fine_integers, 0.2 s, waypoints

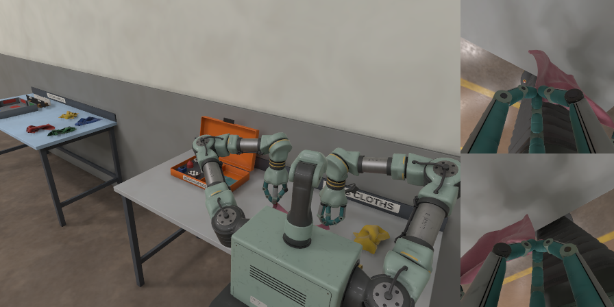R 366 27 280, 0 0 -100, -87 -49 0, 0, tips 0 -9 144, 4 1 142, -6 4 144. L 367 247 279, 0 0 -100, 86 -50 0, 0, tips 0 10 144, 6 -5 143, -5 -4 142. Base. Camera -547 -220 966, 72 54 -43, 60 -80 1
36592,2653,28005,-27138,15800,-37,0,0,-877,14442,384,94,14172,-605,417,14366,36684,24738,27930,-27223,-15615,22,0,0,981,14386,616,-540,14288,-476,-353,14242,0,0,0

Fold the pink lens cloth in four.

36713,2493,28005,-27173,15690,-19,0,0,173,13872,-806,-461,13379,761,-472,13414,36804,24578,27930,-27140,-15732,-11,0,0,0,13825,-541,276,13459,709,349,13436,16,-11,-4
